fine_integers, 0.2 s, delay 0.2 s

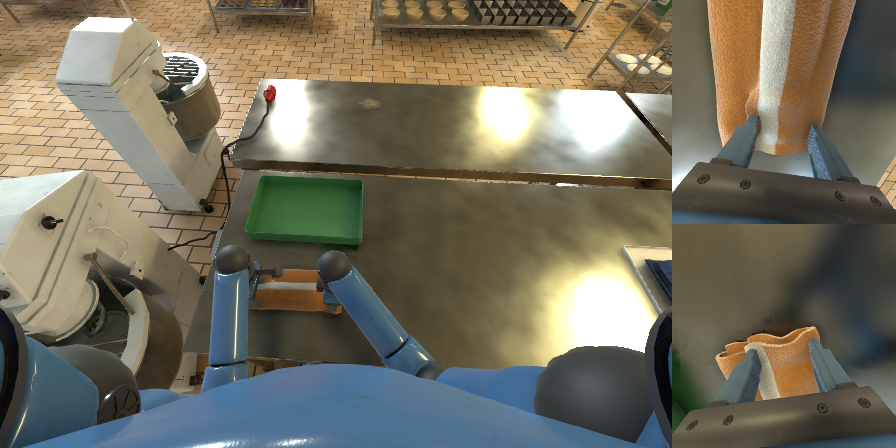R 356 7 27, 1 0 -100, -100 8 -1, 61. L 371 241 28, 1 0 -100, -100 8 -1, 62. Base. Head 0 57. Camera 98 0 830, 54 0 -84, 0 -100 0
35639,653,2684,-21210,23065,-20,6118,37077,24140,2756,-21259,23087,-127,6163,0,0,0,11,9990

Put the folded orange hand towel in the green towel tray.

35967,757,3917,-21231,23103,-9,6168,37339,24147,3887,-21298,23123,-54,6209,-3,-1,-1,-4,9986
